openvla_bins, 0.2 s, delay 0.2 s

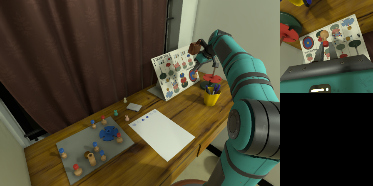R 351 -152 922, -21 50 84, -87 31 -40, 17. Camera 617, -4 -83 -56

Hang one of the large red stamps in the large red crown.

154 113 152 129 129 129 1
